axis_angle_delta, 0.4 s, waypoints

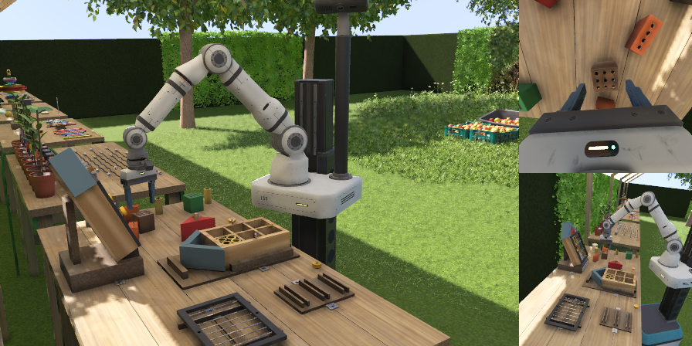R 512 -317 99, -1 0 -100, 97 -24 -1, 74. Base. Camera 1599 877 594, -81 -53 -25, -54 84 -2

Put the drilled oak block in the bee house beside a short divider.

position: -0.1 0.1 -3.6
base: 0.0 0.0 0.0
